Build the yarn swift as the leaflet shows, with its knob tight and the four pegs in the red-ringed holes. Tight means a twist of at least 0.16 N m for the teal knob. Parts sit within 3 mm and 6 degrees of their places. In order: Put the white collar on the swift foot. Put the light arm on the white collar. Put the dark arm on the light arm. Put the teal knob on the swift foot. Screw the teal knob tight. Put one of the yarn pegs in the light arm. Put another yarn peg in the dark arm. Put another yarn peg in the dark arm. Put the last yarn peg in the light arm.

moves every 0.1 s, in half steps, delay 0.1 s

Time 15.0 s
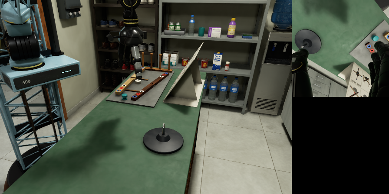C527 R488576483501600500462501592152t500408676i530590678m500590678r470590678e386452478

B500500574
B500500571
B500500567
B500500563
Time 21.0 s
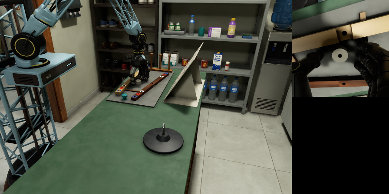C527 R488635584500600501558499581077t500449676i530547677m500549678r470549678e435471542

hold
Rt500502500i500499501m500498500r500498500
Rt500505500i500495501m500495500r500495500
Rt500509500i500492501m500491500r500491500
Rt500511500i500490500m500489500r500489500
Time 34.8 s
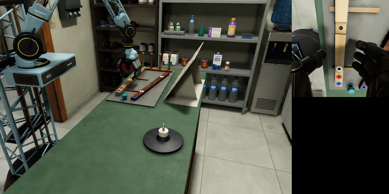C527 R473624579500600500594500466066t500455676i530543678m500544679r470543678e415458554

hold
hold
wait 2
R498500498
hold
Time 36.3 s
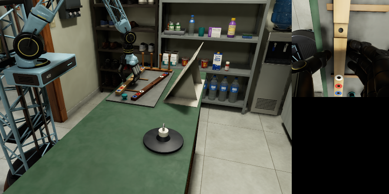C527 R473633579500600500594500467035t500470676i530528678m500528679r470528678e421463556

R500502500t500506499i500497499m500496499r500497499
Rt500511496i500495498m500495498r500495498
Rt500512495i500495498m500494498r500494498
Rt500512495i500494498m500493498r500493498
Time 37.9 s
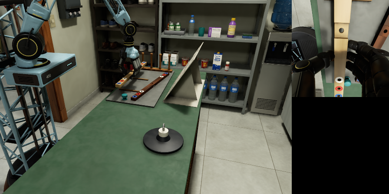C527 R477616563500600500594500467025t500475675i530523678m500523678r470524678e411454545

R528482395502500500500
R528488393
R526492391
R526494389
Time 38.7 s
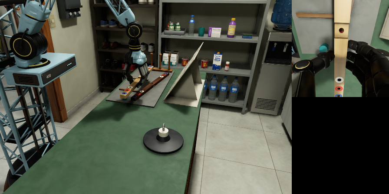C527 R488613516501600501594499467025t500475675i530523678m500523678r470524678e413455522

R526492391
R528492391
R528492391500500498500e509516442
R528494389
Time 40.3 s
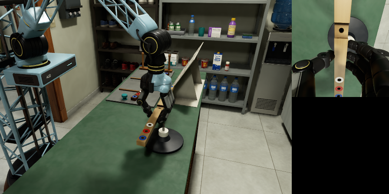C527 R510609425502600501594499467025t500475675i530523678m500523678r470524678e426478477

R515518441500500498500t500515495i500491497r500490497
R508520464
R503514486
R502506496
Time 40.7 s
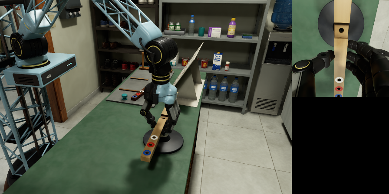C527 R512613416502600501594498467025t500475675i530523678m500523678r470523678e428484471

hold
hold
hold
hold
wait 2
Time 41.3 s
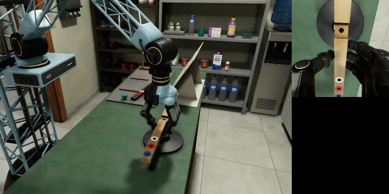C527 R512613416503600501594498467025t500475675i530523678m500523678r470523678e428484471

R502498504
hold
hold
hold
R498500498
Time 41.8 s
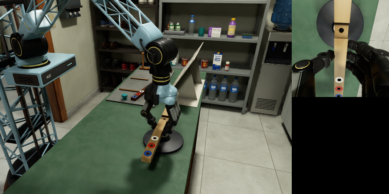C527 R512613416503600501594498467025t500475675i530523678m500523678r470523678e428484471

R498504498
R498506498
R498508498
R498508500
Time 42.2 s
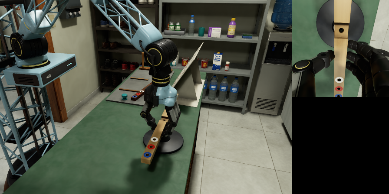C527 R512615415503600501594498467025t500475675i530523678m500523678r470523678e429485471

R498508500
R500508500
R500510500
R500510500
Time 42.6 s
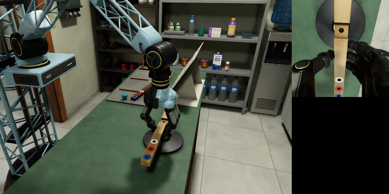C527 R512617415503600501594498467025t500475675i530523678m500523678r470523678e429486470

R498510500
R498510500
R500510500
R500512500
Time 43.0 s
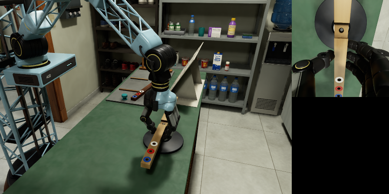C527 R512619415503600501594498467025t500475675i530523678m500523678r470523678e430487470

R500510500
R500510500
R498512500
R498514500
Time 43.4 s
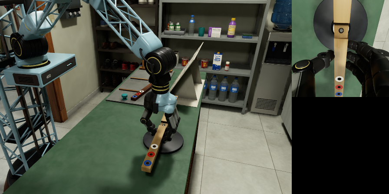C527 R512622416503600501594498467025t500475675i530523677m500523678r470523678e431488469

R500510498
R500508498
hold
hold
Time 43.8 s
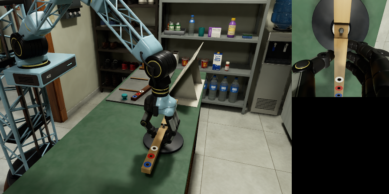C527 R512624416503600501594498467025t500475675i530523677m500523678r470523678e431489469

hold
R498502500t500508498i500496499m500495499r500495499
R498504500t500499500i500499500m500499500r500499500
R498504498i500501500m500501500r500501500
hold
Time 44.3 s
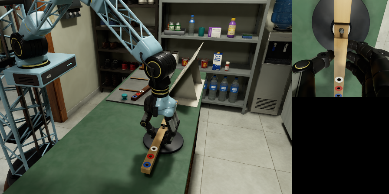C527 R512624416503600501594498467027t500473676i530523678m500524678r470524678e431489469

Rt500500499i500501500m500501500r500501500
Rt500499500i500501500m500501500r500502500
R502500502t500495500i500505500m500506500r500505500
Rt500490500i500509500m500509500r500508500
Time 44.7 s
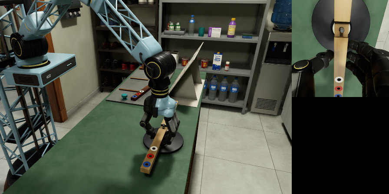C527 R512624415503600501594498467030t500472675i530525678m500525678r470526678e431489468

Rt500488500i500511500m500511500r500511500
Rt500489500i500511500m500511500r500511500
R500496502t500499500i500501500m500501500r500501500
R500488502t500499500i500501500m500501500r500501500
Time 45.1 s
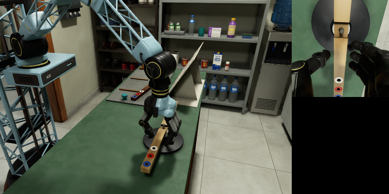C527 R512624416503600501594498467054t500461676i530537678m500538678r470538678e431489469

R500476504t500497500i500503500m500503500r500503500
R499458512t500493500i500508500m500507500r500507500
R499446528500502500500
R495444556i500504500
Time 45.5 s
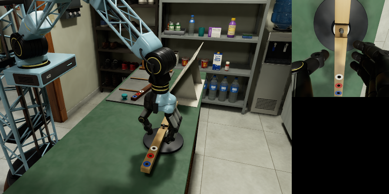C527 R512618417503600501594498467060t500457676i530541678m500541678r470541678e429484472

R494456578500504502500
R493476596500504502500
R492492606500504502500
R490502610500504502500
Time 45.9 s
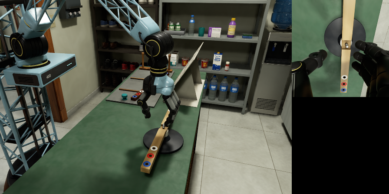C527 R511610438503600500593498464065t500455676i530543678m500543678r470543678e426474484

R492506612
R492508612502504502500
R492510612502504502500
R492508612500504500500
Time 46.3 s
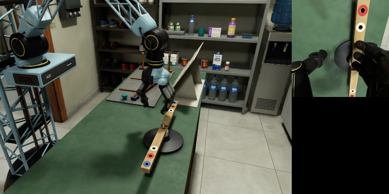C527 R509612459502600501592498462065t500455676i530543678m500543678r470543678e426469496

R492510612500504500500
R494508612500504502500
R494508612500504502500
R492508612500504502500
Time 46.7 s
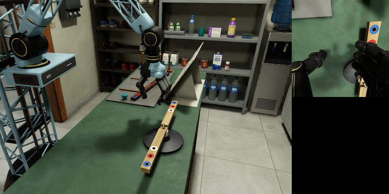C527 R508614483502600500591499459065t500455676i530543678m500543678r470543678e426465508

R490508610502504500500
R492510610502504500500
R492510610500504502500
R492508612500504502500
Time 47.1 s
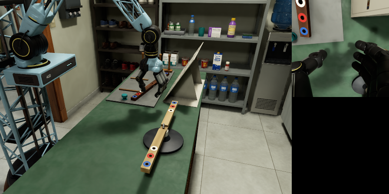C527 R507616507501600500590499456065t500455676i530543678m500543678r470543678e426464520

R492508612
R492510610500504500500
R492510610500504500500
R492512610500504502500
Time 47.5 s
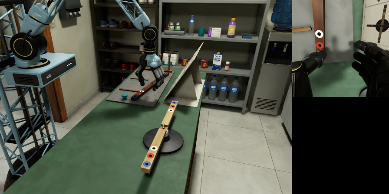C527 R505618531501600500588499453065t500455676i530543678m500543678r470543678e426464532

R493516604500504502500
R495524594500504500500
R496526576
R497526550502502500500
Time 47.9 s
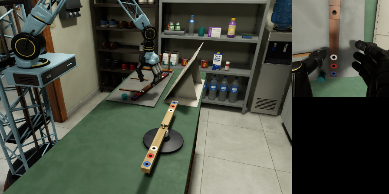C527 R504622553500600500587500451065t500455676i530543678m500543678r470543678e428466543

R497522528
R499516512
R500506504
hold
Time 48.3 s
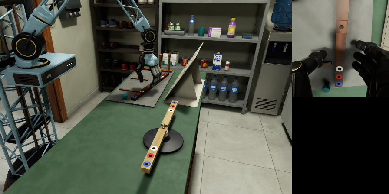C527 R504626558500600500587500450065t500455676i530543678m500543678r470543678e431469545

hold
R500500498
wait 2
R498500498
hold
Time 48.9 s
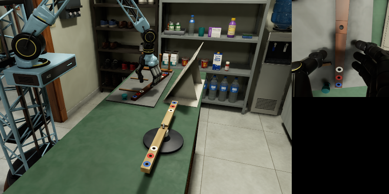C527 R504626558500600500587500450065t500455676i530543678m500543678r470543678e431468545

R500500498
hold
hold
R500508500t500503500i500497500m500497500r500497500
R500516500t500506500i500494500m500493500r500494500
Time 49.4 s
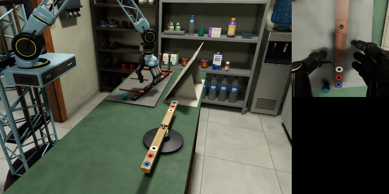C527 R504627558500600500587500450064t500455676i530543678m500543678r470543678e431469545

R500530498t500509500i500491500m500490500r500491500
R500538498t500511500i500489500m500489500r500489500
R500534498t500512500i500489500m500489500r500488500
R500524500t500512500i500488500m500489500r500488500
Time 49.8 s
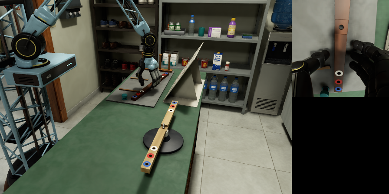C527 R504634558500600500587500450041t500466676i530531678m500530678r470531678e435473545

Rt500511500i500489500m500494500r500490500
Rt500505500i500495500m500494500r500495500
R498504500t500498500i500496500m500494500r500499500
R498504502t500501500i500499500m500499500r500499500
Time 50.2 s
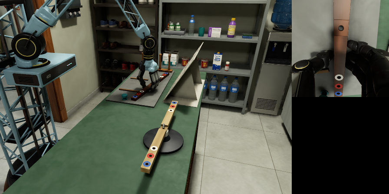C527 R504635557501600500587500450030t500472676i530523678m500525679r470524679e435473546

Rt500509498i500496499m500497499r500495499
Rt500516495i500493498m500494498r500492498
Rt500519493i500491497m500491497r500490497
Rt500516494
R498502502t500515495r500489497
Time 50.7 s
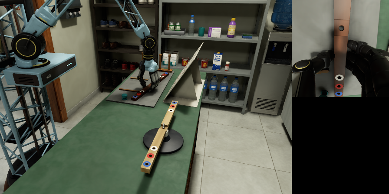C527 R504635557501600500587500450025t500475675i530523678m500523678r470524678e435473546

R498494502t500514495
R498482502
R500458496r500490497
R501440488m500494498
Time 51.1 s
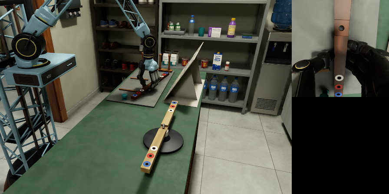C527 R504631558500600500587500450025t500475676i530523678m500523678r470523678e433471545

R504430468500500500500
R505432446500496500500t500513496
R506448420500488500500
R507466404502478500500
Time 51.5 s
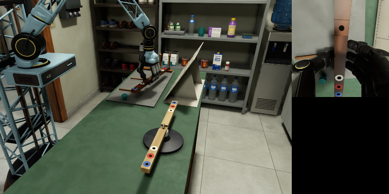C527 R505618547501600500589499453025t500475676i530523678m500523678r470523678e426464538

R509478398502468502500
R509484398502464500500
R509486406502462500500
R509488406502462500500
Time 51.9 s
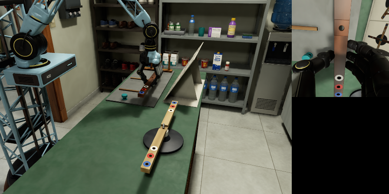C527 R507614523500600501598500481025t500475676i530523678m500523678r470523678e425463524

R511488408502462500500
R511490408502462500500
R513490411500462500500
R515490413500462498500
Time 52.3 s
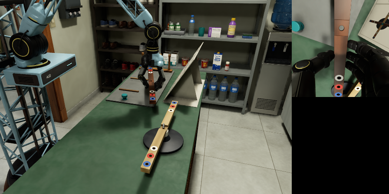C527 R509612506499600501600501506025t500475676i530523678m500523678r470523678e425464512

R517492413502460498500
R519492413502460500500
R521494413502462500500e503520434
R522494415502462500500
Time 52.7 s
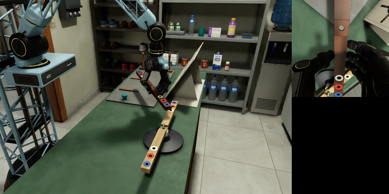C527 R513610485499600502592500539025t500475676i530523678m500523678r470523678e425467499

R523494413502462498500
R527494413502462498500
R529496413500462500500
R528496415500462500500
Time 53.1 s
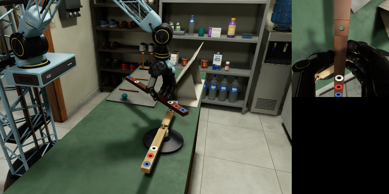C527 R518609466499600502577500563025t500475676i530523678m500523678r470523678e426473486

R528498415502462498500
R528496415502462498500
R531496411502462498500
R533496414502462498500
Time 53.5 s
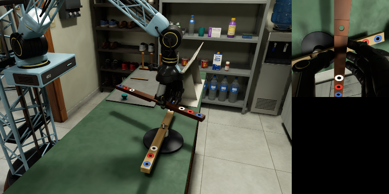C527 R525608447499600503556498583025t500475676i530523678m500523678r470523678e428481474

R533496408500462498500
R533498408500464500500
R528512417500472500500
R524526433500484498500
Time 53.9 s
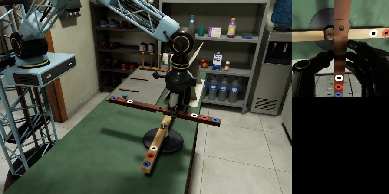C527 R531610429499600503535497594025t500475676i530523678m500523678r470523678e431494463

R514532457500492498500
R507530478
R504520494
R502510500
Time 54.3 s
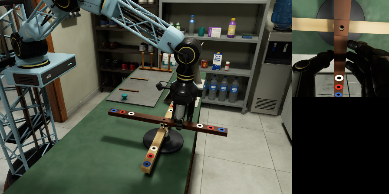C527 R533616424499600503533497594025t500475676i530523678m500523678r470523678e434501459

hold
hold
hold
R498498500500500502500
R498500500
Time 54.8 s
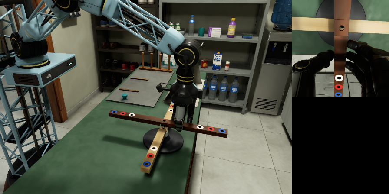C527 R533616424499600503533497594025t500475676i530523678m500523678r470523678e434501459

R498504504
R498506506
R498508504t500513496m500495499r500491498
R498508502
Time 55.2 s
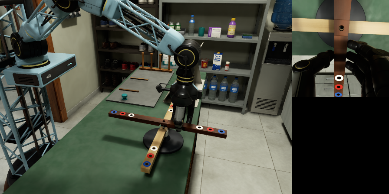C527 R532617425499600503533498594025t500475676i530523678m500523678r470523678e434501459

R498510498
R500510498
R500510500t500512496
R500510500r500492497
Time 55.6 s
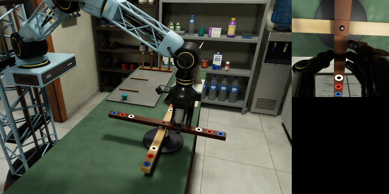C527 R532619425499600503533498594025t500475676i530523678m500523678r470523679e434502459

R500508500m500496499
R500510500
R498510500
R498510500
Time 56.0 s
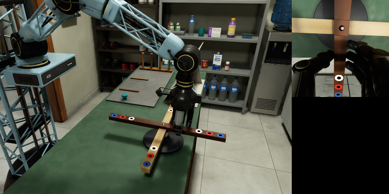C527 R532622425499600503533498594025t500475676i530523678m500523678r470523678e435503459

R498510500
R500512500
R500498500
hold
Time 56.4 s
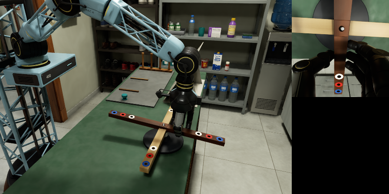C527 R532623425498600503533498594025t500475676i530522678m500523678r470523678e435504459

hold
hold
hold
hold
R500498502
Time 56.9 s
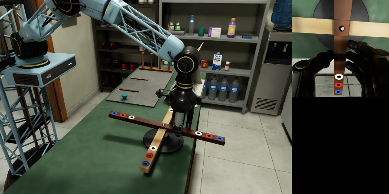C527 R532622425499600503533498594025t500475676i530523678m500523678r470523678e435503459

R498496502498500496500
R498494502498502494500
R496492500498502492500
R498496500498502494500
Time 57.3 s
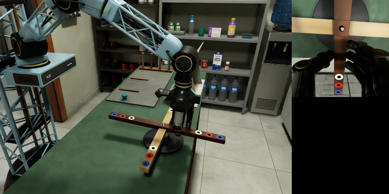C527 R532622425502600502534498594025t500475676i530523678m500523678r470523678e433500459

R498498502498502496500
R500504502
R500508500
R500510500
